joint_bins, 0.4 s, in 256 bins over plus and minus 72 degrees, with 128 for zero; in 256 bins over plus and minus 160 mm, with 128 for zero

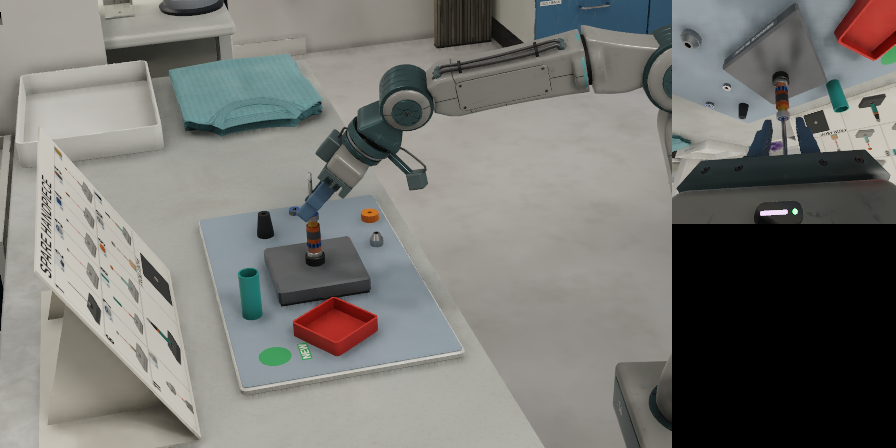R joints 17 8 15 94 -13 40 18, 634 -66 132, 62 -15 -77, 24 97 1, 33. Torso joints 232. Base. Camera 529 1363 852, 4 -88 -47, -100 -2 -5

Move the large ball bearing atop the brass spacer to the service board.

128 128 128 129 128 127 128 77 128 128 128 128
